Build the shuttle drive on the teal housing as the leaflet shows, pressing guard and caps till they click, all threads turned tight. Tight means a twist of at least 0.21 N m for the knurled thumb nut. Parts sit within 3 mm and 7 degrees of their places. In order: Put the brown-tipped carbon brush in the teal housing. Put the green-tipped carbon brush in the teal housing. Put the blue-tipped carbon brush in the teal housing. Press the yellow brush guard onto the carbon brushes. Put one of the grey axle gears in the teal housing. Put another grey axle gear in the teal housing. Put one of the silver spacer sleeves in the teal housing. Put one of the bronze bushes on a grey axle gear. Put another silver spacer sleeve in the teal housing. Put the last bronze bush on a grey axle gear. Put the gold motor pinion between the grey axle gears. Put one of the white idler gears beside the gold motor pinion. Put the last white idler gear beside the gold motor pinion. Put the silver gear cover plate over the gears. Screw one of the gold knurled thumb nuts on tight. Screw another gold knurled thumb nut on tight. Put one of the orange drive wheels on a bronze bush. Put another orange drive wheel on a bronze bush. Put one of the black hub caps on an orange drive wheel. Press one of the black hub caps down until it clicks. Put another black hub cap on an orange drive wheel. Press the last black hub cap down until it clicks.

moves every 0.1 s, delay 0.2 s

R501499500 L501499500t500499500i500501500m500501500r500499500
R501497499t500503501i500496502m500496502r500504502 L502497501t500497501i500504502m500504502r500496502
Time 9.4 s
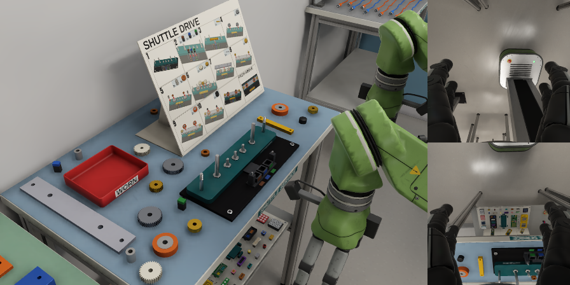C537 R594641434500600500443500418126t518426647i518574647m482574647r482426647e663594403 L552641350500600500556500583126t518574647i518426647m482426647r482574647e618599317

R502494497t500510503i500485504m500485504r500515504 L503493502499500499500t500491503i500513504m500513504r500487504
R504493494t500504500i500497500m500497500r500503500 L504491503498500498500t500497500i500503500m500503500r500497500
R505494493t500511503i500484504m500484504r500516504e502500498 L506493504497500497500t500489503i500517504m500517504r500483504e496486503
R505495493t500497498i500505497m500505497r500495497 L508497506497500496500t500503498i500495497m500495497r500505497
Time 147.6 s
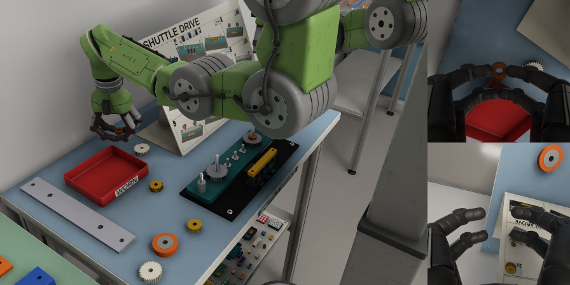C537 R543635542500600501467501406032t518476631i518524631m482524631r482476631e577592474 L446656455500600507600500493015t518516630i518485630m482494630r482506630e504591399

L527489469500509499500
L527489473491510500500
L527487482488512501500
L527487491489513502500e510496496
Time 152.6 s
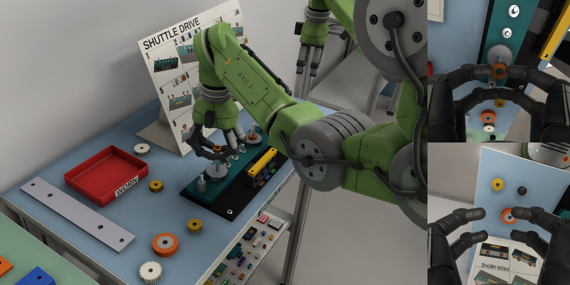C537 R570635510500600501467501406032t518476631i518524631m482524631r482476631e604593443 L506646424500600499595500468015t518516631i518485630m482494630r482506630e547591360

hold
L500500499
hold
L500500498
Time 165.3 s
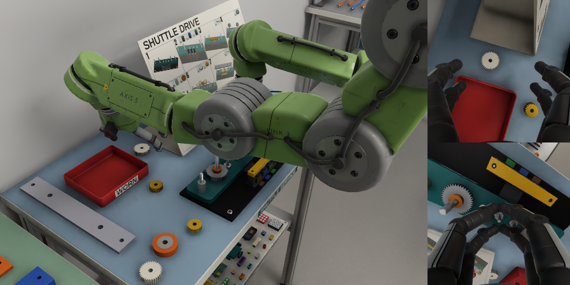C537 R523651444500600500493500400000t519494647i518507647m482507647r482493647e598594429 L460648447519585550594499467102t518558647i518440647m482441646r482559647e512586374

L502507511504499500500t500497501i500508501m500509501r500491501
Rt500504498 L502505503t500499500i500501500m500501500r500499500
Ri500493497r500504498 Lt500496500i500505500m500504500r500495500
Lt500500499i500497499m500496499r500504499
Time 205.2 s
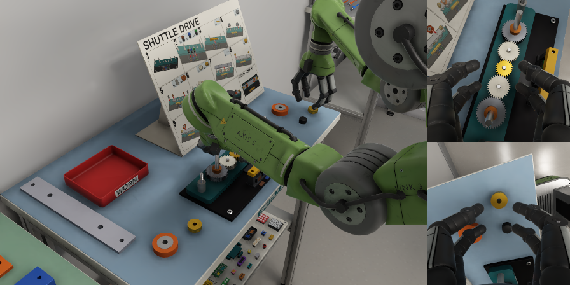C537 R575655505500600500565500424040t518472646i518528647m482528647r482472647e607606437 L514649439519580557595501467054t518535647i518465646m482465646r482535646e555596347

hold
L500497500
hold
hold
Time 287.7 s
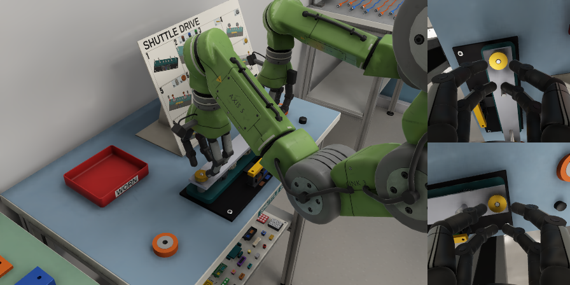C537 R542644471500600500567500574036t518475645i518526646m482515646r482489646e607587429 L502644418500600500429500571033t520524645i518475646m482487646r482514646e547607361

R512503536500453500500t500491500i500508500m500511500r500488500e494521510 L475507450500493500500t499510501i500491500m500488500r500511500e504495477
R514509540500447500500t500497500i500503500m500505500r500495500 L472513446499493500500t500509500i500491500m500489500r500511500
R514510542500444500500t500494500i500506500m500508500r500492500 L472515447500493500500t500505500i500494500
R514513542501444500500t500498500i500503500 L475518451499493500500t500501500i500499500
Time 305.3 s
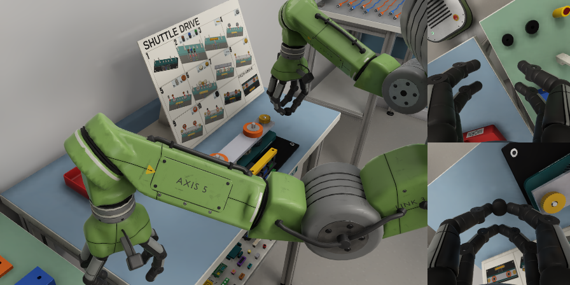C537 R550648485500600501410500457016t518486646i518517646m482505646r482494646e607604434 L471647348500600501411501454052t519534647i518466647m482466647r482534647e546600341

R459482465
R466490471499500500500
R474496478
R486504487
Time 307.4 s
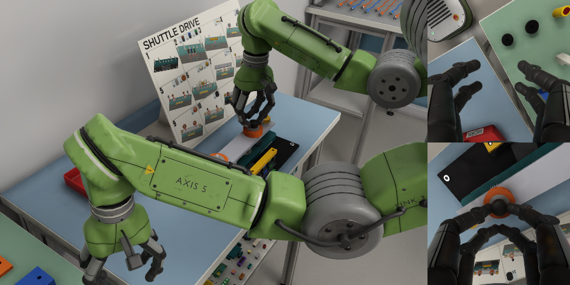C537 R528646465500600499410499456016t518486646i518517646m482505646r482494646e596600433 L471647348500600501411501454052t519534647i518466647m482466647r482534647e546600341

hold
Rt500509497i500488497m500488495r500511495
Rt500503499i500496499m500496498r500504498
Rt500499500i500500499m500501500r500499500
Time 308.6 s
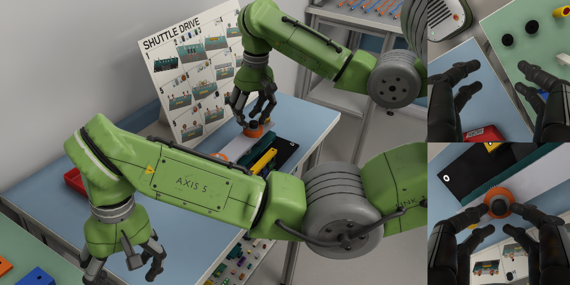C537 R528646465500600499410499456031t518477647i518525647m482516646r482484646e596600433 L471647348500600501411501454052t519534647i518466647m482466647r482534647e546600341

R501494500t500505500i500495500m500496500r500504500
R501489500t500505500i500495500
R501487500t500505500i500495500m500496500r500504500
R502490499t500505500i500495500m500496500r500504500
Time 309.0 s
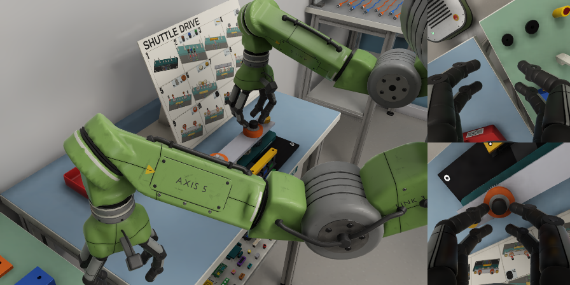C537 R528644465499600499410499456026t518481647i518522647m482517646r482483646e596600433 L471647348500600501411501454052t519534647i518466647m482466647r482534647e546600341

R502494499t500505500i500495500m500496500r500504500
Rt500505500i500495500m500496500r500504500
R501500500t500505500i500495500m500496500r500504500
Rt500505500i500495500m500496500r500504500 L501499500
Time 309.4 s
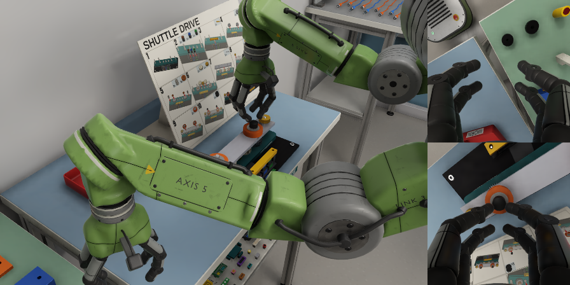C537 R528641465499600499410499456014t518487647i518517647m482513646r482487646e596598433 L471647348500600501411501454052t519534647i518466647m482466647r482534647e546600341

R500500500501500500500t500505500i500495500m500496500r500504500
R500500499t500505500i500495500m500496500r500504500
Ri500495500m500496500r500504500
R501500499i500495500m500496500r500504500
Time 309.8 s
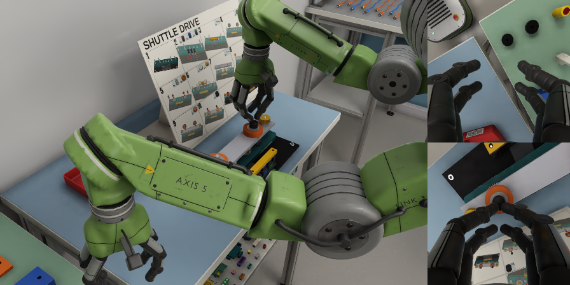C537 R528641465500600500410500456002t518493647i518511647m482509646r482491646e595598433 L471647348500600501411501454052t519534647i518466647m482466647r482534647e546600341

R501502500t500502499i500497499m500498499r500502499
R501505500t500507497i500491496m500492496r500508496
R501506500t500505498i500494497m500494497r500506497
R502507500500500499500t500506498i500492497m500492497r500508497
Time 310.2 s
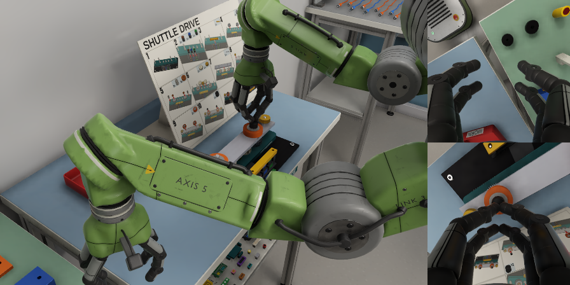C537 R528642465500600500410500456000t518495647i518508647m482507647r482493647e595598433 L471647348500600501411501454052t519534647i518466647m482466647r482534647e546600341

R502509500t500510496i500486494m500487494r500513494e499501500 Le498510501
R502509500t500512494i500483492m500483492r500517492
R502510500r500516492
R502509500m500484492
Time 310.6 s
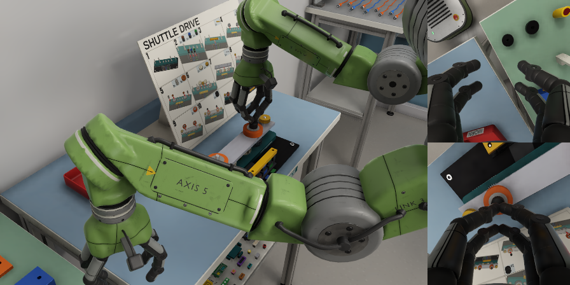C537 R527643465500600500410500456000t518496646i518508646m482506646r482494646e595598433 L471647348500600501411500454052t519534647i518466647m482466647r482534647e545601341

R502504500t500504497i500491495m500492495r500508495
R502500500t500491500i500505499m500506499r500494499
R502497500t500482501i500514501m500516501r500484501
R502495499t500483501i500515501m500516501r500484501
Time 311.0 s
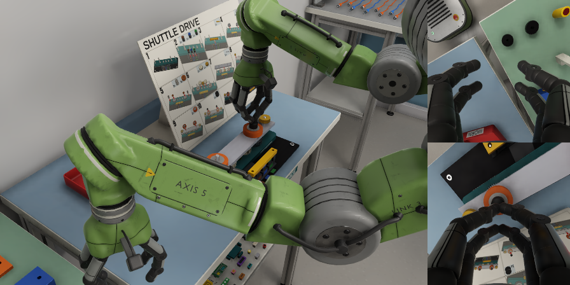C537 R527643465500600499410500456000t518496645i518507646m482506646r482494646e595597433 L471647348500600501411501454052t519534647i518466647m482466647r482534647e545602341

Rt500489501
hold
hold
hold
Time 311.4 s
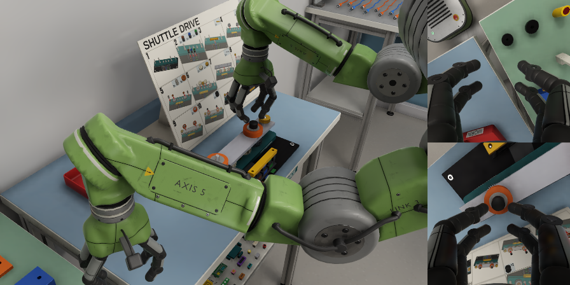C537 R528642465500600500410500456028t518478647i518522646m482521646r482479646e595597433 L471647348500600501411501454052t519534647i518466647m482466647r482534647e545602341

R501501501
R501502501
R501504500
R501506499
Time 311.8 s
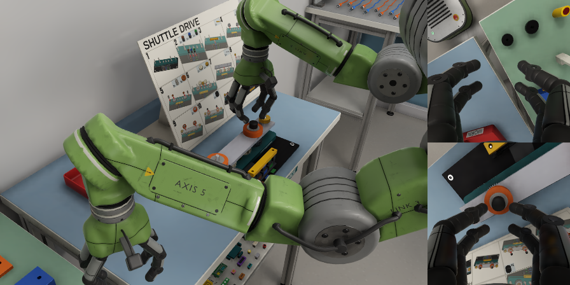C537 R528642465501600500410500456029t518477647i518523646m482522646r482477646e595597433 L471647348500600501411501454052t519534647i518466647m482466647r482534647e545602341

R501508499
R501509500
R501506500
hold
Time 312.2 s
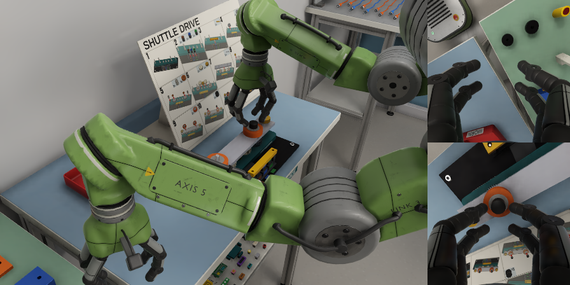C537 R528645465501600500410500456029t518477647i518523646m482522646r482477646e595598433 L471647348500600501411501454052t519534647i518466647m482466647r482534647e545602341

hold
Rt500503499i500498500m500498500r500502500
Rt500506499i500492500m500496500r500508500
Rt500505500i500491500m500496500r500506500
Rt500504500i500496500m500496500
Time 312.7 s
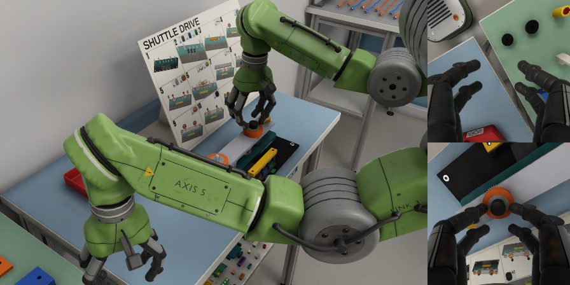C537 R528646465500600500410500456029t518478647i518522646m482522646r482478646e596599432 L471647348500600501411501454052t519534647i518466647m482466647r482534647e545602341

Rt500499500i500501500m500496500r500504500
Rm500496500
Rt500501500i500498500m500499500r500501500
Rt500507498i500491497m500494497r500505497
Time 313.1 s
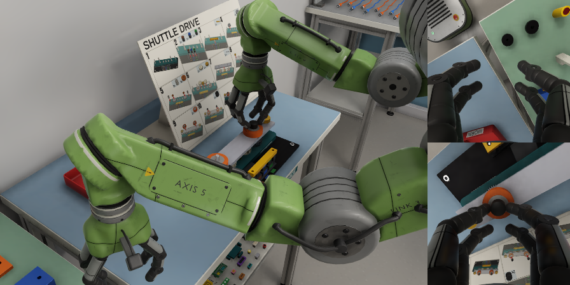C537 R528646465500600500410500456020t518482647i518518647m482517646r482484646e596599432 L471647348500600501411501454052t519534647i518466647m482466647r482534647e545602341

Rt500511497i500485495m500489495r500511495
Rt500512495i500482493m500486494r500514494
Rt500511496i500483493m500491496r500510496
R502497500t500512496i500483493m500493498
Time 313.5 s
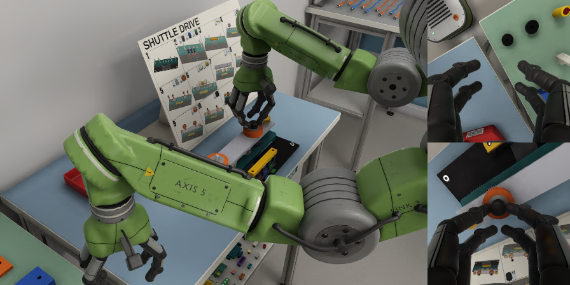C537 R528646465501600500410500456017t518483646i518516646m482508643r482493643e596599432 L471647348500600501411501454052t519534647i518466647m482466647r482534647e545602341

R502495500m500494498
R501494500
R501493500
R501491500
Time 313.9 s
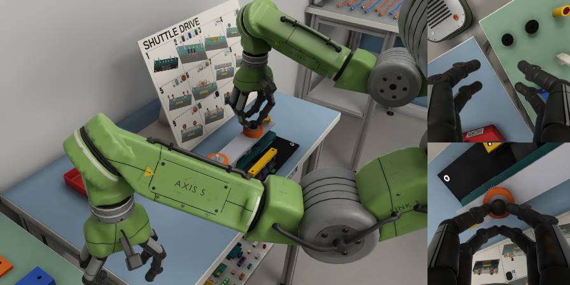C537 R528646465500600500410500456017t518484647i518516647m482506643r482494643e596599432 L470647348500600501411501454052t519534647i518466647m482466647r482534647e545602341

R501491500
hold
R502500499t500505499i500492498m500492498r500508498
R501500500t500495503i500508505m500507504r500493504
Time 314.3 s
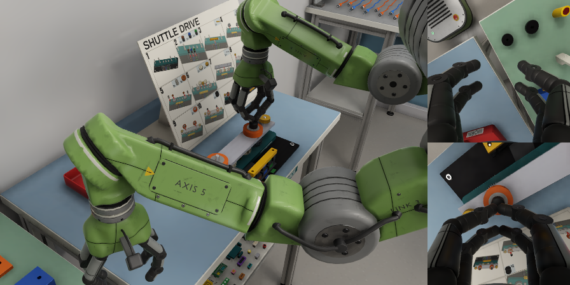C537 R528643465500600500410500456000t518492644i518505642m482506643r482494643e595598432 L471647348500600501411501454052t519534647i518466647m482466647r482534647e545602341

hold
hold
Ri500506502
Ri500507502m500501500
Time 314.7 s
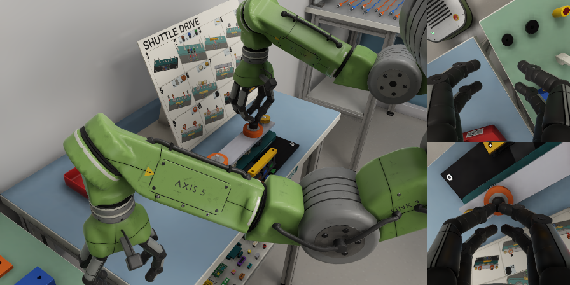C537 R528643465500600500410500456004t518488646i518508645m482512646r482489646e595597433 L471647348500600501411501454052t519534647i518466647m482466647r482534647e545602341

Ri500508502
R501499500t500498500i500509502m500501500r500498500
Rt500493500i500515502m500506500r500493500
R501497500i500509501
R501492500i500502500
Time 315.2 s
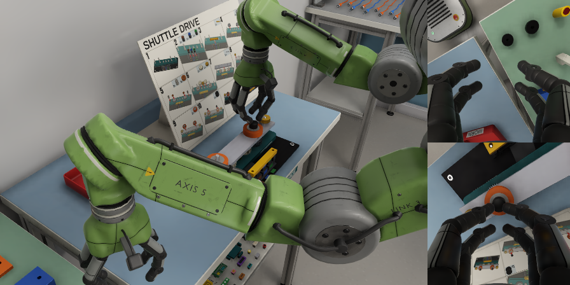C537 R528643465501600500410500456013t518486647i518515647m482514647r482487646e595597433 L471647348500600501411501454052t519534647i518466647m482466647r482534647e545602341

R502487500
R509486506500504500500
R517487514500510500500t500499500i500500499m500502500r500499500
R530492525500518500500
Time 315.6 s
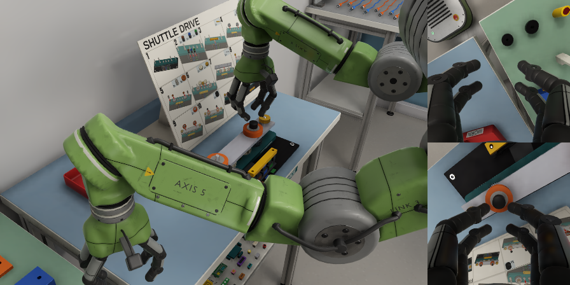C537 R528639465500600500410500456024t518481647i518520647m482519647r482481646e595596433 L471647348500600501411501454052t519534647i518466647m482466647r482534647e545602341

R540496534500524500500t500498500i500501500m500502500r500498500
R548500540500528500500i500502500m500502500r500498500
R550502543500529500500t500498500r500498500
R552505544500530499500t500498500i500503500m500502500r500497500
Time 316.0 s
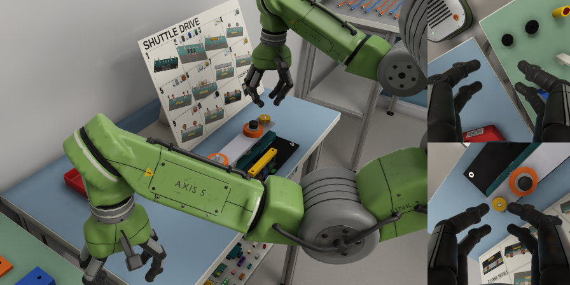C537 R540636476500600500402500482025t518479647i518521646m482521647r482480647e601594434 L471647348500600501411501454052t519534647i518466647m482466647r482534647e545602341

R551506544500530499500m500502500
R550507543501531499500
R550507543501530499500
R548508540501528499500
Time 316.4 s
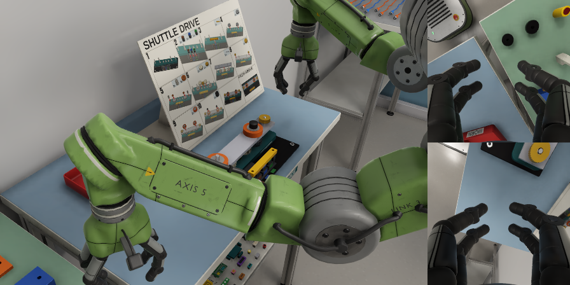C537 R561639495499600499403500524030t518477647i518523646m482523647r482477647e607593436 L471647348500600501411501454052t519534647i518466647m482466647r482534647e545602341

R544509537501526499500
R537511531501522499500
R529511525501517500500
R519510516501511500500
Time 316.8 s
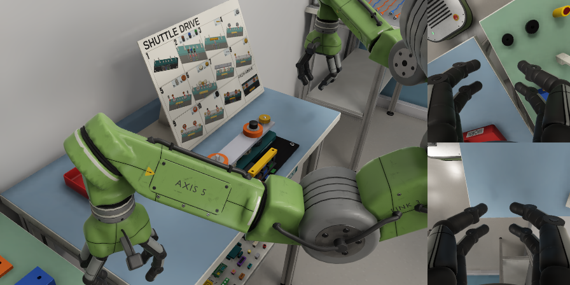C537 R579642511500600499420501560031t518477647i518524647m482523647r482476647e610593442 L471647348500600501411501454052t519534647i518466647m482466647r482534647e545602341

R511508508501506499500
R505505503
R501502500501501500500
hold
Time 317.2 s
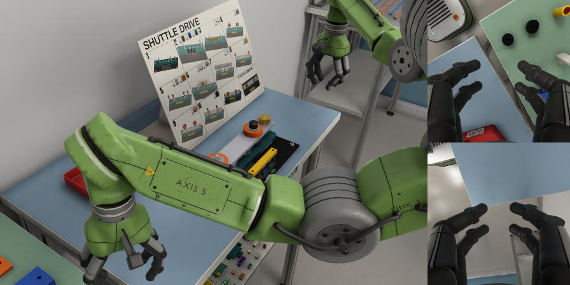C537 R586646517500600499429501571031t518477647i518524647m482523647r482476647e612594446 L471647348500600501411501454052t519534647i518466647m482466647r482534647e545602341

hold
hold
B504498500
B512495500
B523492500
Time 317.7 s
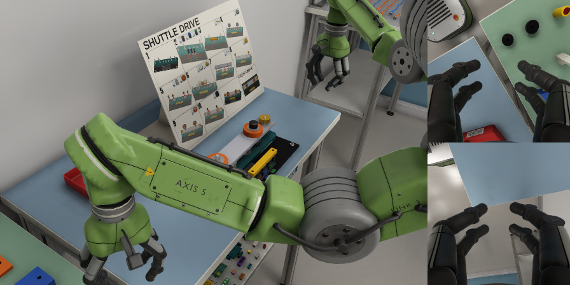C537 R586647517500600500430500571031t518477647i518524647m482523647r482476647e612595446 L471647348500600501411501454052t519534647i518466647m482466647r482534647e545602341

B534488500
B543484500
B549481500
B553480500
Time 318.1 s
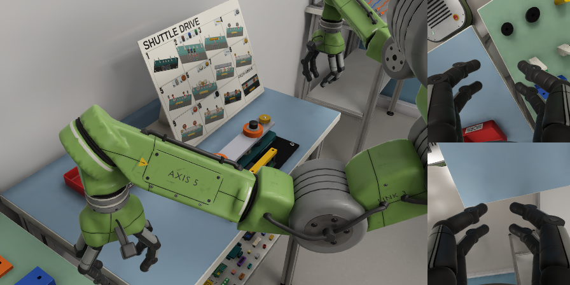C537 R582646523499600500429499571031t518477647i518524647m482523647r482476647e607595453 L467646354500600501411500454052t519534647i518466647m482466647r482534647e540602348

B556479500
B557479501
B555480501
B551481500
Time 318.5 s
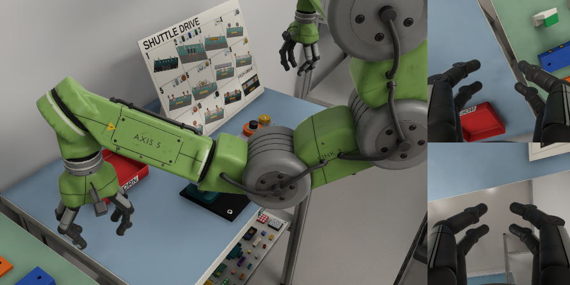C537 R567647543500600500429500571031t518477647i518524647m482523647r482476647e593595471 L452647374500600500411501454052t519534647i518466647m482466647r482534647e527602366

B545483500
B538486500
B528489500
B518493500
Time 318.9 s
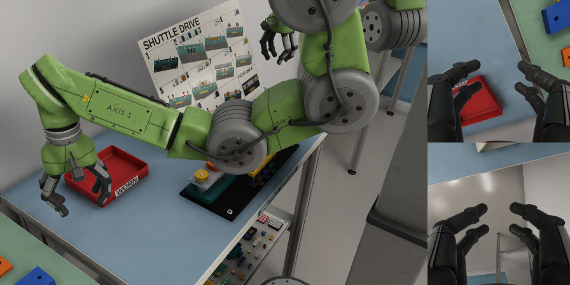C537 R554647562500600500429500571031t518477647i518524647m482523647r482476647e580595489 L439647392500600500411501454052t519534647i518466647m482466647r482534647e514602385

hold
hold
hold
hold
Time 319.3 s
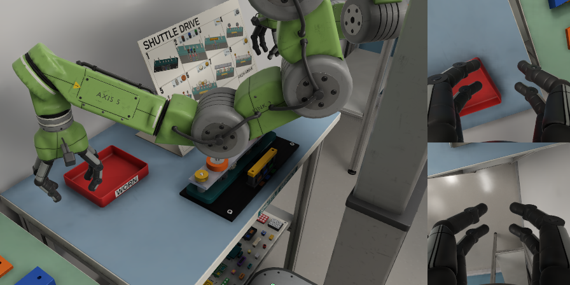C537 R549647569500600499429500571031t518477647i518524647m482523647r482476647e575595497 L434647400500600500411500454052t519534647i518466647m482466647r482534647e509602392

hold
hold
hold
hold
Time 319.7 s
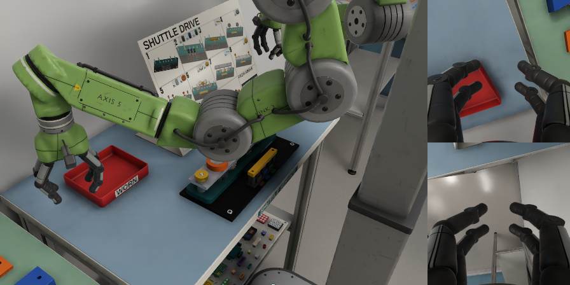C537 R549646568500600500429500571031t518477647i518524647m482523647r482476647e575595497 L435647399500600501411501454052t519534647i518466647m482466647r482534647e509602392

hold
hold
R500498499
R496496501498499502500
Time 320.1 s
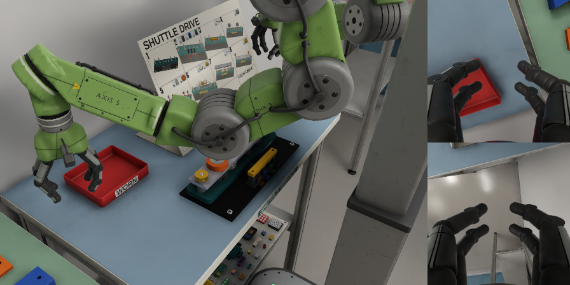C537 R549647569500600500429500571031t518477647i518524647m482523647r482476647e575595497 L434647399500600501411501454052t519534647i518466647m482466647r482534647e509602392

R489494503496498504500
R475499506491497509500
R461507508485496514500
R453515505481496519500
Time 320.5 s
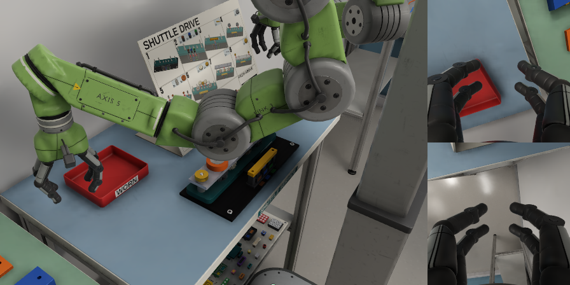C537 R547645569497600497428500570031t518477647i518524647m482523647r482476647e574593499 L434647399500600501411501454052t519534647i518466647m482466647r482534647e509602392

R450518498479498521500
R450516487478501522500
R451510477478503522500
R452505473479504522500
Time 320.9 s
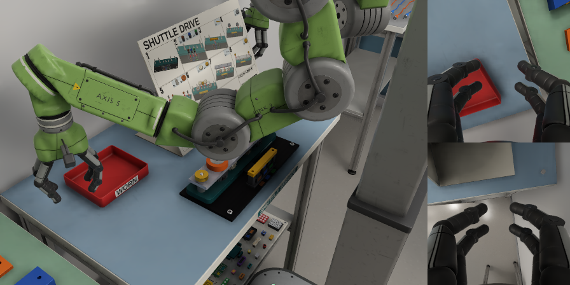C537 R528651570476593472425501566031t518477647i518524646m482524647r482476647e569588515 L434647399500600501411501454052t519534647i518466647m482466647r482534647e509602392

R454501473480504522500
R461501478482504519500
R470504483485503515500
R481507489491502510500
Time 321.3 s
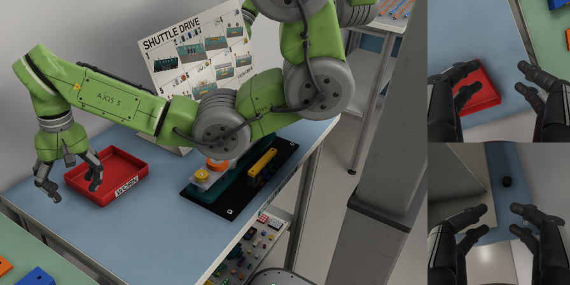C537 R508653559451570448427500569031t518477647i518524647m482524647r482476647e565587523 L434647399500600501411501454052t519534647i518466647m482466647r482534647e509602392

R490508493495501506500
R497505497498501503500
R500501498
Re504517491
